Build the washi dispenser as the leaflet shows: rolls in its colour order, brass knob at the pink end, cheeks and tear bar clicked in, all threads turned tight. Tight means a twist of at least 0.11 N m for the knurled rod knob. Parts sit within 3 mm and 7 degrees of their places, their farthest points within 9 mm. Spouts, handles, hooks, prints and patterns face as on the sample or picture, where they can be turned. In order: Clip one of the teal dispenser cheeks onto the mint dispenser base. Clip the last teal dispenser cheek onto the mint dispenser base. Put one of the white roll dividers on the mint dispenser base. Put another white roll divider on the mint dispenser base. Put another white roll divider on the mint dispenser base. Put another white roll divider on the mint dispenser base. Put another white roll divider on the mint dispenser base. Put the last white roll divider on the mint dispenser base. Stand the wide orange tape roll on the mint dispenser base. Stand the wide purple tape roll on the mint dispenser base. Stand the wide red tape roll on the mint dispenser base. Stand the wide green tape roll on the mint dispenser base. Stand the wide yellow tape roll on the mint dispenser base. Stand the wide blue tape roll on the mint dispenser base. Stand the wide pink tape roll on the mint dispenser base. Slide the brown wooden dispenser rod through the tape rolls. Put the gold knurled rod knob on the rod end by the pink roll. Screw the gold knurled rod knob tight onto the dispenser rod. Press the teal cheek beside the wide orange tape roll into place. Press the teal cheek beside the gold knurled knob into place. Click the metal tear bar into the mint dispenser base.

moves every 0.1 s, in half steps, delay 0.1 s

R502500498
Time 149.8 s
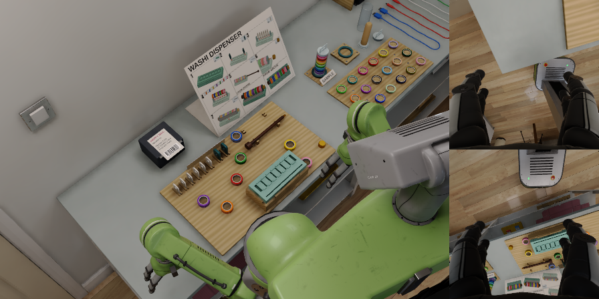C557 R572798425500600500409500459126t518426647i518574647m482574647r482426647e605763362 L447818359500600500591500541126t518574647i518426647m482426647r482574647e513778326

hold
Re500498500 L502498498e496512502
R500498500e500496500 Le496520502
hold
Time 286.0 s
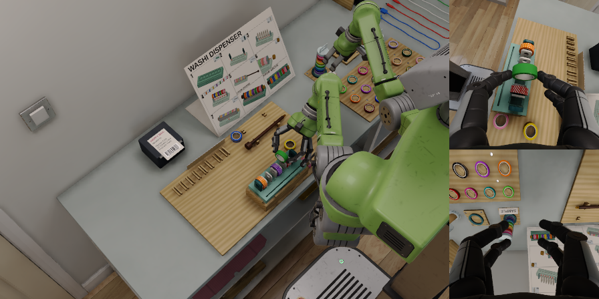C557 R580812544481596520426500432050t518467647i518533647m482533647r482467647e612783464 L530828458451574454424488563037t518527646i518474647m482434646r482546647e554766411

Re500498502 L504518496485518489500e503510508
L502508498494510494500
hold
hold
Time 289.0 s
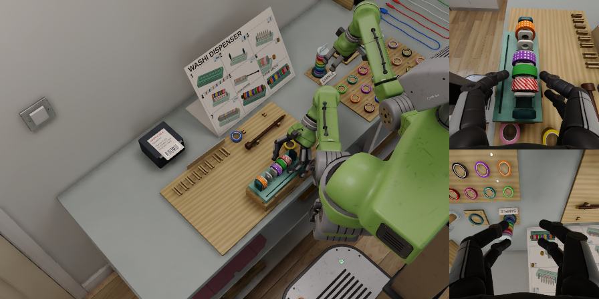C557 R580812544481596520426500432050t518467647i518533647m482533647r482467647e612783464 L531842458450573453431500573050t518533646i518467647m482434646r482546647e555776413

R482510475486514501500 L498458496500498500500
R471518460474526500500 L489448487502488500500
R464526448466534500500 L474452474504476502500
R456532439460540501500 L455458457508460505500
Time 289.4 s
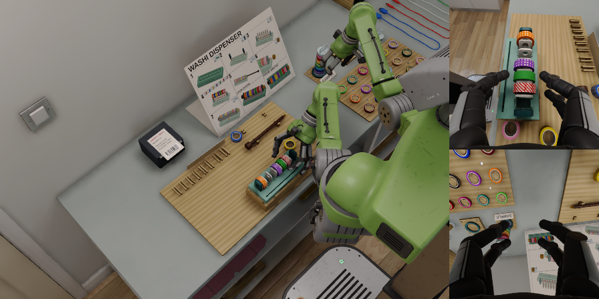C557 R577815540482598512420493440050t518467647i518533647m482533647r482467647e611781464 L530835458451573452429499571049t518533646i518467647m482434646r482546647e554771412

R452536435456544501500 L440466442511446509500
R451536433454544501500 L431472432513438509500
R453536431454544501500 L429478431513436509500
R453536431454544503500 L427482429513436509500
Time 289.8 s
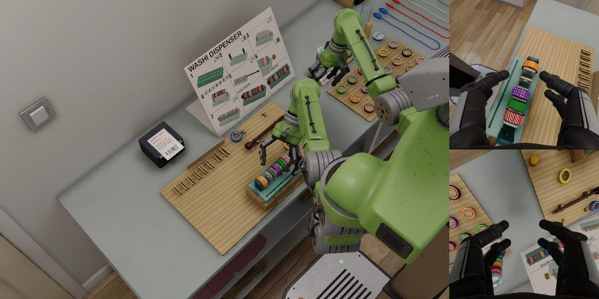C557 R567822527482598488407479471050t518467647i518533647m482533647r482467647e607776464 L519828447466576444410491542049t518533646i518467647m482434646r482546647e547765406

R453538433454546503500 L427484429513436511500
R453538433454546503500 L427484427513436511500
R453538433456544501500 L429484429513438509500
R455538431456544501500 L429484429513438509500
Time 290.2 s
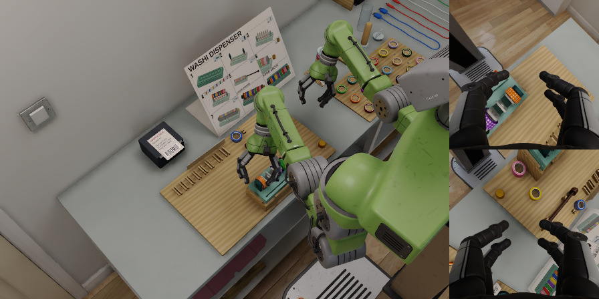C557 R557830513472589464404474510050t518467647i518533647m482533647r482467647e606773465 L505825433488580441402483497049t518533646i518467647m482434646r482546647e537761397

R458536437458542503500 L442488444509450507500
R475522460472526502500 L470492470504474504500
R491508485 L491498491500492502500
hold
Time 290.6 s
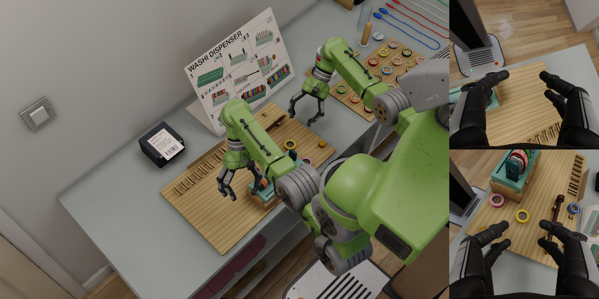C557 R548837500460577450411481542050t518467647i518533647m482533647r482467647e606775463 L494822422504584446409480463049t518533646i518467647m482434646r482546647e532760391

hold
hold
hold
R495504486494508500500 L483502489502494502500
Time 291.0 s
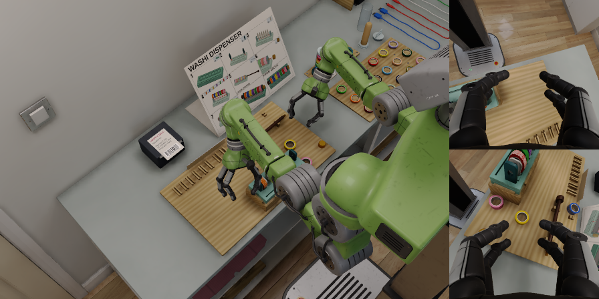C557 R548837501460576450411481542050t518467647i518533647m482533647r482467647e606775463 L494822423504584445410479462049t518533646i518467647m482434646r482546647e531760391

R488510477486514501500 L463506480502486506500
R477520461476524502500 L438512468505474510500
R469526454470530502500 L419518457507466512500
R468530448468532500500 L406522444509460515500
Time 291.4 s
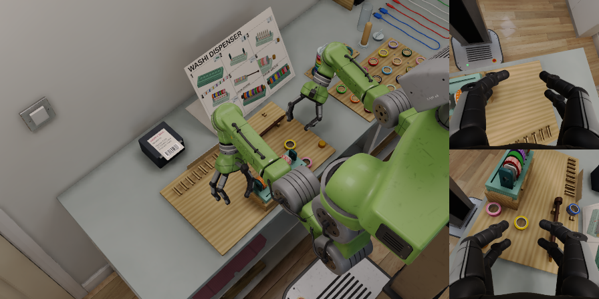C557 R545839497454571447416485552050t518467647i518533647m482533647r482467647e606776462 L487824419506585447415477453049t518533646i518467647m482434646r482546647e528762390

R471526450470532502500 L401520434511458517500e456526477
R477520461476524502500 L411512434513452515500
R486512473484516501500 L424500439515446513500e456500473
R493506486492508501500 L438490444515442511500
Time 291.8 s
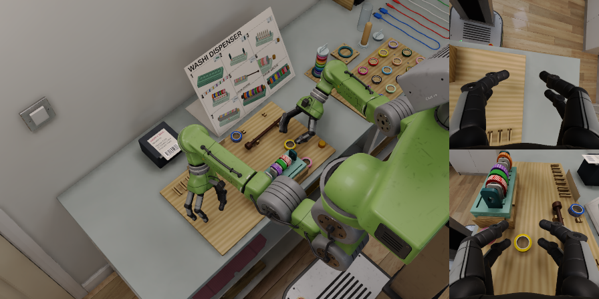C557 R538845487442560444429497570050t518467647i518533647m482533647r482467647e608780457 L467828408513589457436474428049t518533646i518467647m482434646r482546647e519768386

L446484445515442509500
Re500508500 L452482443517442509500e468492464
L454478437515440507500
L457476433514440505500e471486460
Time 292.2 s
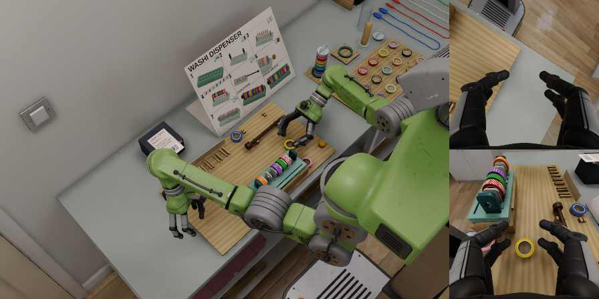C557 R537845486440557444431500573050t518467647i518533647m482533647r482467647e608781457 L455826397522594475473481406049t518533646i518467647m482434646r482546647e511767379

L459474429514440505500e473488458
L463472424512440503500e477486453
L467470420512440503500e479486451
L469466420512442503500e481488451
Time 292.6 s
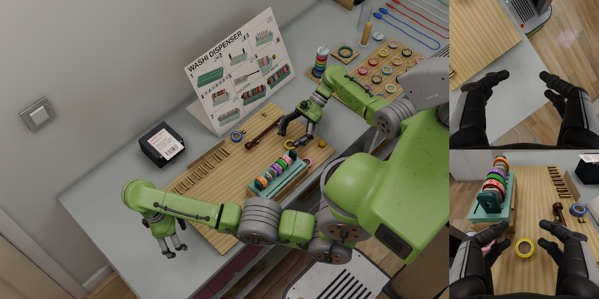C557 R537845485440557444431500573050t518467647i518533647m482533647r482467647e608781457 L446821383526596495516490402049t518533646i518467647m482434646r482546647e506764370

L467468422514444505500e485490451
L463472434515448509500e487494457
L462478448513454511500e492498464
L470482466509468511500
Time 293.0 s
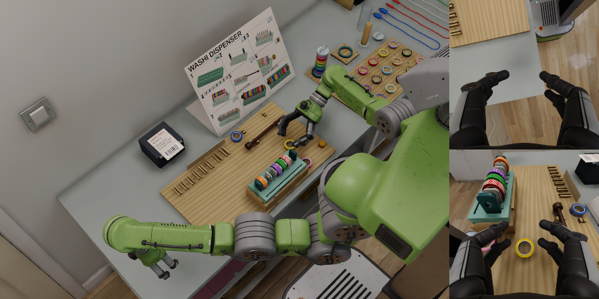C557 R537845485440558444431500573050t518467647i518533647m482533647r482467647e608781457 L438815368521597515554501416049t518533646i518467647m482434646r482546647e502762360

L480488477507478510500
L491492489
hold
hold
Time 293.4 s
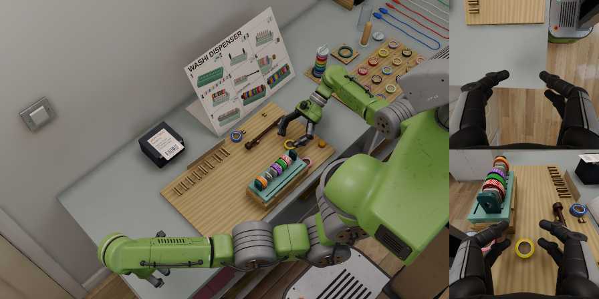C557 R537845485440558444431500573050t518467647i518533647m482533647r482467647e608782457 L433813363512597523568509427049t518533646i518467647m482434646r482546647e502763356

L504498502500500500500
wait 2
R504498500 L504498502
R504498502 L506498504
hold
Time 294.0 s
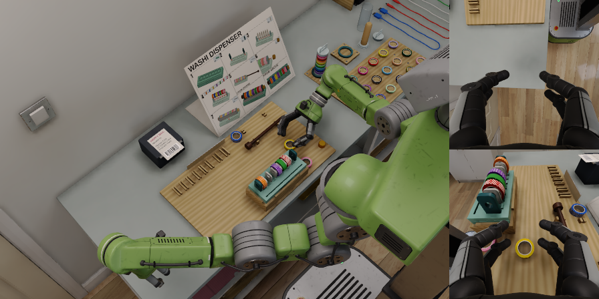C557 R537845485440558444431500573050t518467647i518533647m482533647r482467647e608782457 L433812363512597523568509427049t518533646i518467647m482434646r482546647e502763356

hold
R504500500
hold
Rt500485500i500512500
Rt500479500
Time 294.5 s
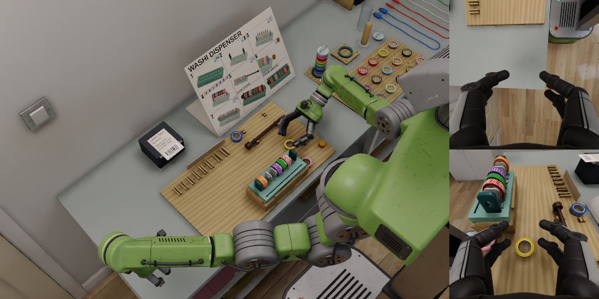C557 R537845486440558444431500573050t518467647i518533647m482533647r482467647e608782457 L433812364512597523568509427049t518533646i518467647m482434646r482546647e502763356

Rt500482500i500510500
Rt500488500
Rt500491500
Rt500492500
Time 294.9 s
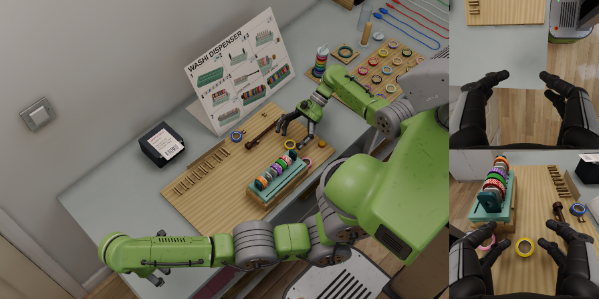C557 R538845486440558444431500573084t518445647i518545647m482533647r482467647e608782457 L433812364512597523568509427049t518533646i518467647m482434646r482546647e502763356

Rt500493500
Rt500493500
Rt500493499
hold
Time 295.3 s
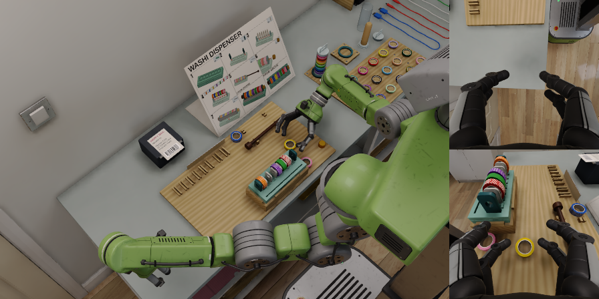C557 R537845486440558444431500573095t518435647i518545647m482533647r482467647e608782457 L433812364512597523568509427049t518533646i518467647m482434646r482546647e502763356

hold
R502512500
R502524500
R502530500
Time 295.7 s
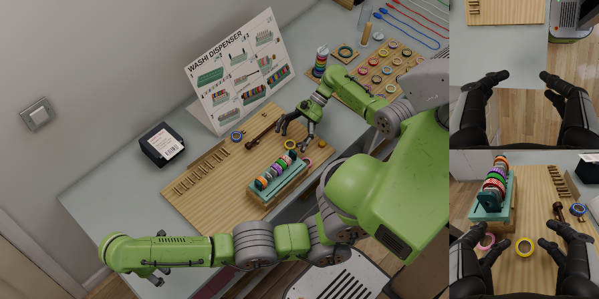C557 R537846486440558444431500573099t518431646i518545647m482533647r482467647e608782457 L433812364512597523568509427049t518533646i518467647m482434646r482546647e502763356

R502528500
R502524500
R502520500500502500500
hold
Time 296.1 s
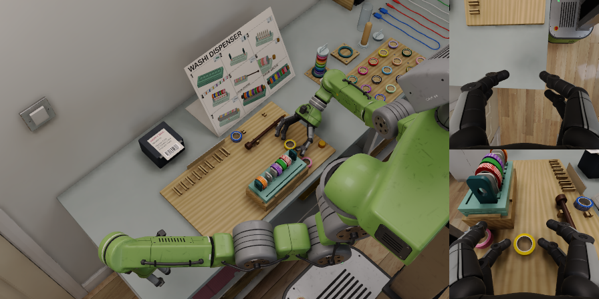C557 R537852486440557444431500573099t518431646i518545647m482533647r482467647e607784459 L433812364512597523568509427049t518533646i518467647m482434646r482546647e502763356

hold
R502500500
hold
hold
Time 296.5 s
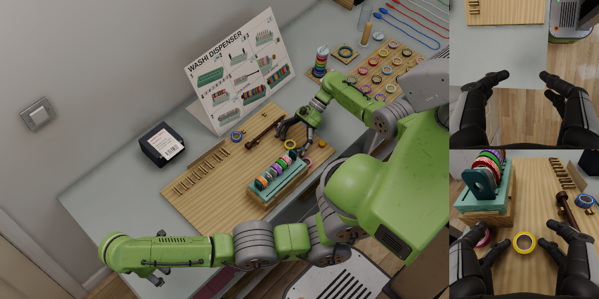C557 R537854486440557444432500573099t518431646i518545647m482533647r482467647e607784459 L433812364512597523568509427049t518533646i518467647m482434646r482546647e502763356

Rm500492500r500508500
hold
hold
Rm500495499r500505499
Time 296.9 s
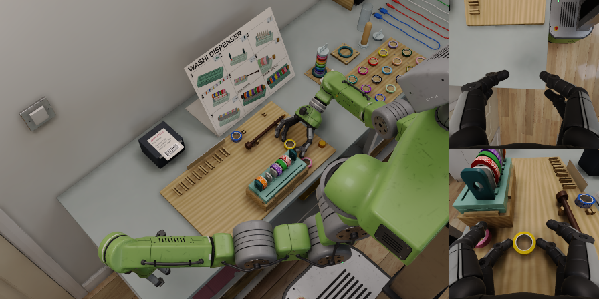C557 R537854486440557444432500573099t518431646i518545647m482528647r482472647e607784459 L433812364512597523568509427049t518533646i518467647m482434646r482546647e502763356

Rm500492498r500508498
Rm500490497r500510497
Rm500488497r500513497
Rm500487497
Rr500513497
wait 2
R502480500
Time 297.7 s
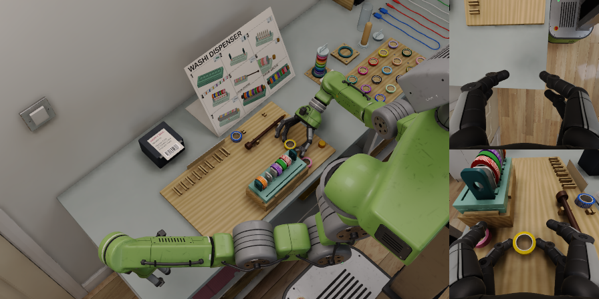C557 R537854486440557444432500573099t518431646i518545647m482526647r482473647e607784459 L433812364512597523568509427049t518533646i518467647m482434646r482546647e502763356

R502460500
R502444498504500496500
R502436496509500489500
R497424490523498478500
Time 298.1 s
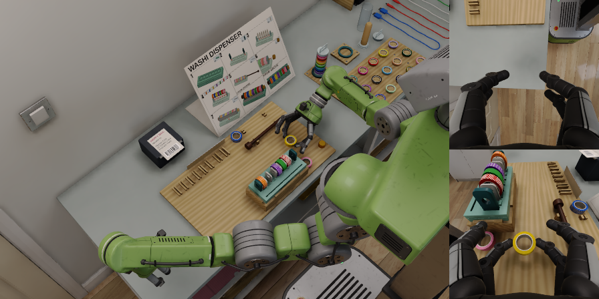C557 R537846486441560446432500574099t518431646i518545647m482526647r482473647e608782456 L433812364512597523568509427049t518533646i518467647m482434646r482546647e502763356

R493418482532498466500
R486418469537498459500
R479424457541500457500
R470436444541500457500
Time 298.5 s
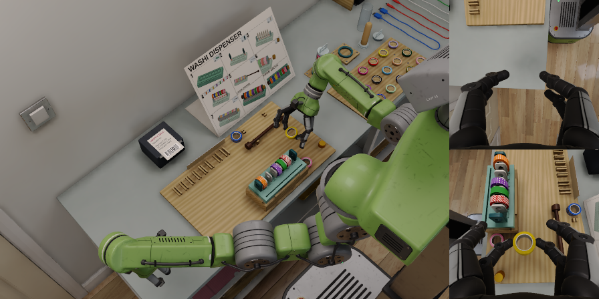C557 R535830482459583462432500573099t518431646i518545647m482526647r482473647e609774446 L433812364512597523568509427049t518533646i518467647m482434646r482546647e502763356

R463450434541500457500
R461468426539500457500
R459484423539500457500
R456498419539500455500
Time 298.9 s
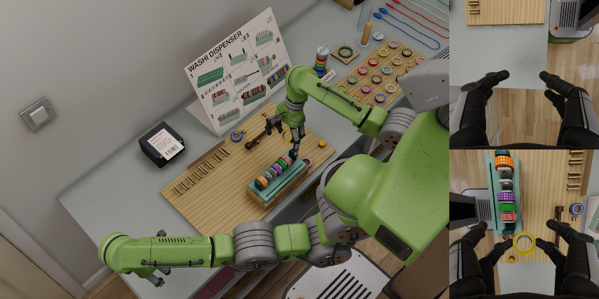C557 R528822469488599490432499573099t518431646i518545647m482526647r482473647e604769439 L433812364512597523568509427049t518533646i518467647m482434646r482546647e502763356

R456508419541500455500
R458516419541500457500
R461526420541500459500
R467532432538500463500
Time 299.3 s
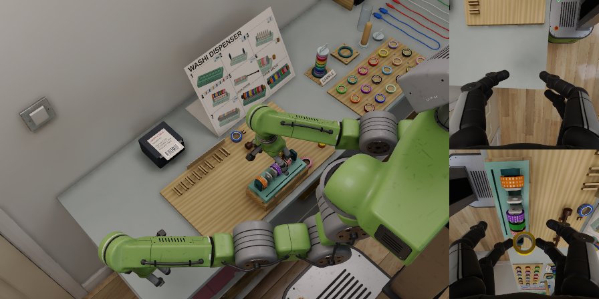C557 R520824453520596519432500573099t518431646i518545647m482526647r482473647e587764433 L433813364512597523568509427049t518533646i518467647m482434646r482546647e502763356

R472534448532500468500
R482528465522500476500
R491518479513500487500
R499510490506500496500
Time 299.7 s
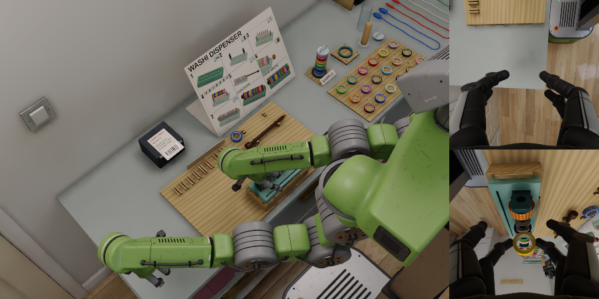C557 R515831444541583538432500573099t518431646i518545647m482526647r482473647e566760425 L433813364512597523568509427049t518533646i518467647m482434646r482546647e502763356

R502502498502500500500
hold
hold
hold
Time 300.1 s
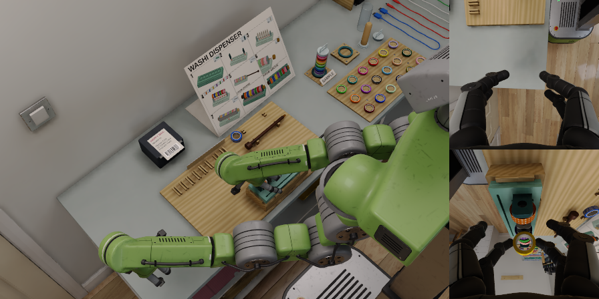C557 R515831443542582539432500573099t518431646i518545647m482526647r482473647e563761423 L434812364512597523568509427049t518533646i518467647m482434646r482546647e502763356

hold
hold
hold
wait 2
R504498500
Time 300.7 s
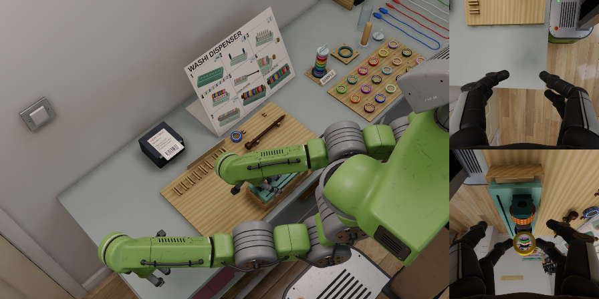C557 R514831443542582539432500573099t518431646i518545647m482526647r482473647e563761423 L433812364512597523568509427049t518533646i518467647m482434646r482546647e502763356

R506498500
hold
hold
hold
R504508500e498514500 Le496498500
